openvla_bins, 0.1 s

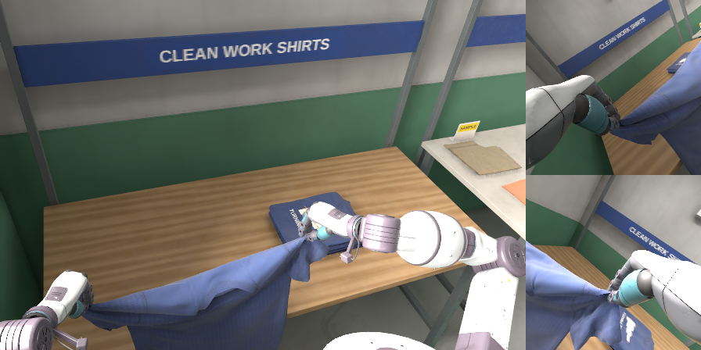R 126 167 1235, -33 50 80, -57 -78 26, 0, tips 20 52 154, 29 68 156, 6 63 154. L -427 303 1051, -6 45 89, -4 89 -45, 0, tips 21 -49 154, 30 -63 155, 6 -63 155. Base. Camera 1262, 8 -78 -62

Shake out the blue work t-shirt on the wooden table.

123 133 141 126 129 127 0 128 128 128 128 128 128 128 128 128 124 132 140 126 127 126 0 128 128 128 128 128 128 128 128 128 128 128 128
